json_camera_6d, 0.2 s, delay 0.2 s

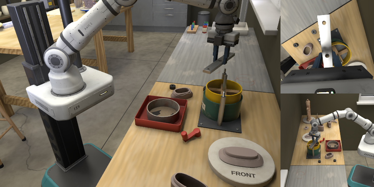R 334 -140 943, 7 86 51, 74 30 -60, 32. Base. Camera 594, -6 -86 -51
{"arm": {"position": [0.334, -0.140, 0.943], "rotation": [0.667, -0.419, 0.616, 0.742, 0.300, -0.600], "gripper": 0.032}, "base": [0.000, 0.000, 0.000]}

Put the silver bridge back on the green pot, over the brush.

{"arm": {"position": [0.334, -0.112, 0.877], "rotation": [0.350, -0.497, 0.794, 0.935, 0.128, -0.332], "gripper": 0.022}, "base": [0.000, 0.000, 0.000]}
